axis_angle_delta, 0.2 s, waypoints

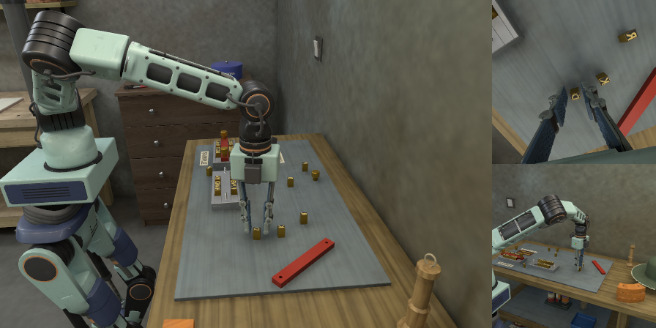R 514 -270 46, 0 0 -100, 97 -23 0, 28. Base. Camera 460 -929 517, 5 90 -44, 100 -7 -3

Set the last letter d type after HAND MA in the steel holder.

position: 0.1 0.0 0.1; gripper: 0.8
base: 0.0 0.0 0.0
